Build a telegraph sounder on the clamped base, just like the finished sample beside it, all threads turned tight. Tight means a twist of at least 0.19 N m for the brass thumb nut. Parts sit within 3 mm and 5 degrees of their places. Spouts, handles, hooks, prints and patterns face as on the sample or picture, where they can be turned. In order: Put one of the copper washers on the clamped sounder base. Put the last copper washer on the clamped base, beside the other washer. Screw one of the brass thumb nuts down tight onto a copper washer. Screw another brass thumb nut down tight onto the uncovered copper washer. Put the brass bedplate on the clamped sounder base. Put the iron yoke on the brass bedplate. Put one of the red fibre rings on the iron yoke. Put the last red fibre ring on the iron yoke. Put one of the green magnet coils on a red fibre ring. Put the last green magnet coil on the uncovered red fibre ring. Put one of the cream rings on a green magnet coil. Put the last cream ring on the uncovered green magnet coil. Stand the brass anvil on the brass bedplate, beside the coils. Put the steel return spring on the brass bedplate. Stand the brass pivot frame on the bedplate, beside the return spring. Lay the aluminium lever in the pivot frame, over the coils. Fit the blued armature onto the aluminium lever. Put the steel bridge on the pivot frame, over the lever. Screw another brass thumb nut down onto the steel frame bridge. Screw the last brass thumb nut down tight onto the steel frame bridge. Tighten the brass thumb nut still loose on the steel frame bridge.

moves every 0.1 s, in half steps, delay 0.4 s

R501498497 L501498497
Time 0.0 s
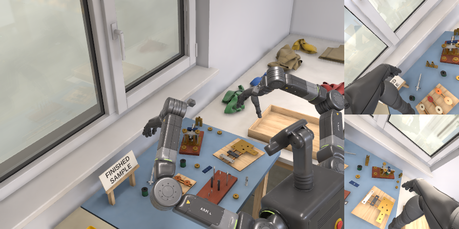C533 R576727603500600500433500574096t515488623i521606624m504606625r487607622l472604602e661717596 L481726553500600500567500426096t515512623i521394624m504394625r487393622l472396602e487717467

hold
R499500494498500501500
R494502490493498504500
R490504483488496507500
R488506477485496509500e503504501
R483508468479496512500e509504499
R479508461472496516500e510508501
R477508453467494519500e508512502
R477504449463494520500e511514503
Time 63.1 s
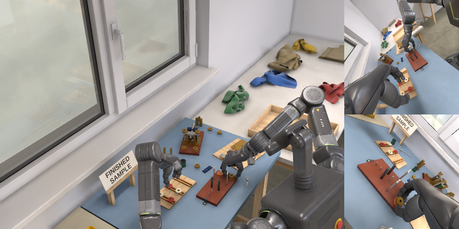C533 R555784560500600500402500517023t516527623i523565625m506565624r491541558l478541553e644713596 L491745514500600500445500417039t515480625i524426625m507426626r490460566l478461559e480742434

R502498499501434502500t500503501i500498501m500497501r499500507l501499506
R503500501500448500500
Rt500503500i500497500
R502498499500506500500t500503499m500499499
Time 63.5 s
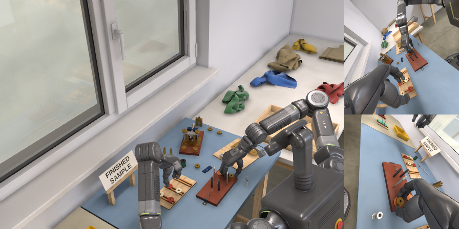C533 R554784560500600499406500465025t515526623i523565625m506566624r491540559l478540554e648723600 L491745514500600500445500417039t515480625i524426625m507426626r490460566l478461559e480742434

R502498499501538502500t501511497i499495498m500496498r500501498l500500498
R504498500501560502500t502517495i499492498m500493497r500500497e515454486
R503498501500570500500i499493498r500500497l501500497
R502498499500574500500t502516495i499491497m500492497r500500497e488442479
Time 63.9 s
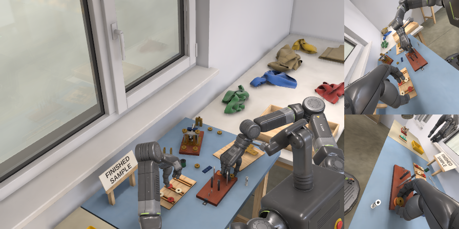C533 R554784561500600499415500447020t515529624i524564625m506563625r490540566l479539559e647728602 L490745514500600500445500417039t515480625i524426625m507426626r490460566l478461559e480742434

R502498499500576500500t502514496r500500497l501501498
R502498499500576500500t502513497i499492498m500493498r500500497l500500498e461458481
R502498499500584500500t502512497i499493498r500501497l500500498
R502498499500598500500t502512497i499494499m500495498l500500498
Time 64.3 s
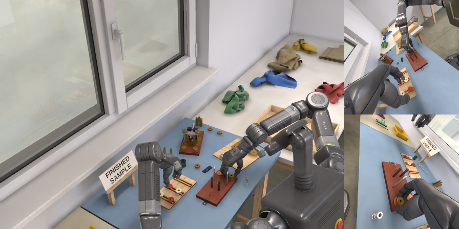C533 R555784561500600499400500492017t515531624i524563625m506563625r490540562l479539556e648718598 L491745514500600500445500417039t515480625i524426625m507426626r490460566l478461559e480742434

R500496500500608500500t502509498i499495499m499496499r500501497l500501498e395454460
R500498500500612500500t502507498i499496499m499497499l500501498
R500498500501616502500t502506498i499497499m500498499r500501498e387464444
R501498502500618500500t501505498i499498499m500499499r500502499l500501499
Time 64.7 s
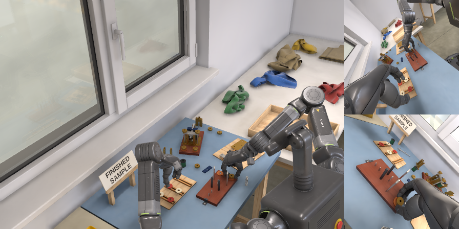C533 R555784561500600500414500550017t515530624i524563625m507562625r490541559l479540554e636710594 L491745514500600500445500417039t515480625i524426625m507426626r490460566l478461559e480742434

R503498501500604500500t501503500i500499500r500501500
R502498499500576500500t500502500i501500500m499500500r500499501l500500501e443496466
R502498499500544500500t501500500i500501500m500501500l500499501
R503498501499520498500t501500500i500502500m500502500r500499500
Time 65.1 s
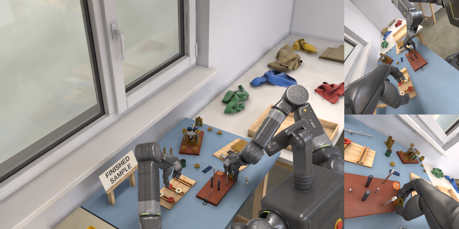C533 R555784561499600500478500597019t515528624i524562625m506562625r490542556l478541551e614703584 L490745514500600500445500417039t515480625i524426625m507426626r490460566l478461559e480742434

Rt501499500i500503500m500502500
R502498499t501498500i500503500m500503500
Rt501498500i500503500m500503500
Rt501498500
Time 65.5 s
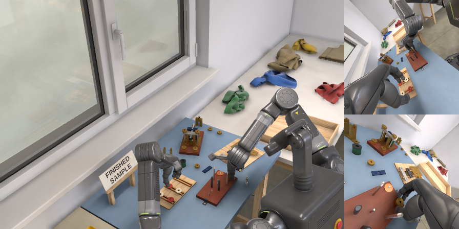C533 R555784561500600501515499599022t514527624i524563625m506563625r490541557l478540552e606703579 L491745514500600500445500417039t515480625i524426625m507426626r490460566l478461559e480742434

Rt501500500i500502500m500502500r500499502l501499502
R504498500500496500500r500499506l501498503
R503498501500482500500t500501500l501499505
R503498501498458501500m501500500
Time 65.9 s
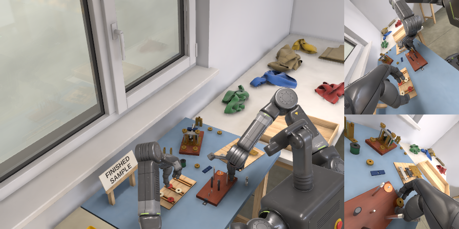C533 R554784561500600501516499599027t515525625i524567625m506567625r490541557l478540552e606703579 L490745514500600500445500417039t515480625i524426625m507426626r490460566l478461559e480742434

R503500501498424501500r500500502l500501503
R503500501500398500500r500500502l500500502e578510545
R504498500500386500500r500500502
R503496498498384501500r500500502e612532552
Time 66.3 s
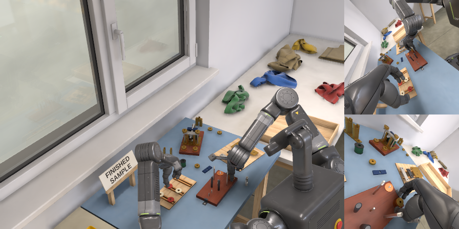C533 R554784561500600500501500600028t515525625i524568625m506568625r490540563l479539557e609703581 L490745514500600500445500417039t515480625i524426625m507426626r490460566l478461559e480742434

R503498498498386501500
R503498501499394503500l500500501e601538533
R503498501499408503500e577524517
R503498501498420501500
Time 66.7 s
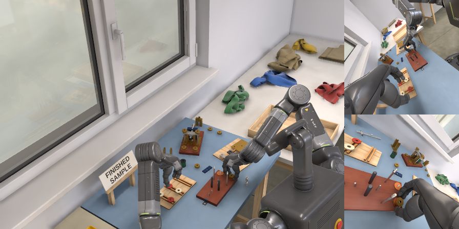C533 R555784560501600500430501572028t515525625i524568625m507568625r490540565l478539559e628707591 L491745514500600500445500417039t515480625i524426625m507426626r490460566l478461559e480742434

R503500501500426500500
R501498502500428500500
R500496500499430503500e511558522
R500498500499430503500t500502500i499499500m500499500e501580530
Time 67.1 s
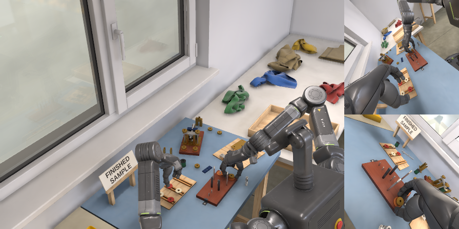C533 R555784560500600500401500511028t515525625i524568625m507568625r490540566l478539560e645713596 L491745514500600500445500417039t515480625i524426625m507426626r490460566l478461559e480742434

R503500501500440500500t500505500i499495500m500496500
R503498501500454500500t500505500
R502498499500482500500t500503499i500499500m499500500
R502498499500516500500t501510497i500496499m499497499r500500499l501501498
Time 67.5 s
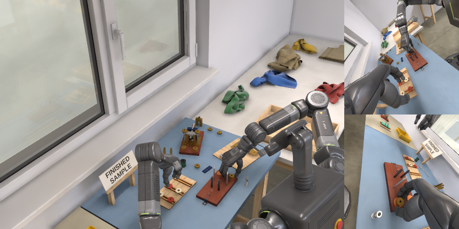C533 R554784561500600499408499462027t515526625i524568625m507568625r490540566l478539560e648724600 L491745514500600500445500417039t515480625i524426625m507426626r490460566l478461559e480742434

R502498499501544502500t501513496i499495498m500495498r500500497e513466490
R502498499501564502500l501501497
R502496499500572500500t502513496i499495498r500500497
R502498499502576499500t502513496i499494498m500496498r500500497l500500498e482470490
